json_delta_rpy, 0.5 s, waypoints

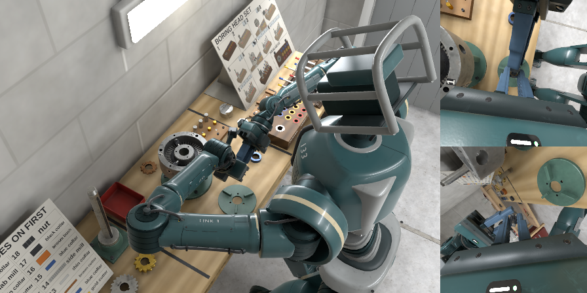R 333 -26 148, 1 91 -42, -34 -39 -85, 16. L 333 3 140, 0 -44 -90, -100 3 -1, 17. Base. Camera -70 725 1219, 35 -55 -76, -85 -53 0

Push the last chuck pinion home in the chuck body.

{"right": {"position": {"x": -0.5, "y": 0.0, "z": -0.1}, "rotation": {"roll": 0.0, "pitch": 0.1, "yaw": 0.1}, "grip": 0.32}, "left": {"position": {"x": -0.2, "y": 0.3, "z": -0.6}, "rotation": {"roll": 0.0, "pitch": -0.1, "yaw": 0.1}, "grip": 0.00}, "base": {"forward": -0.6, "left": 0.1, "turn_left": 0.0}}
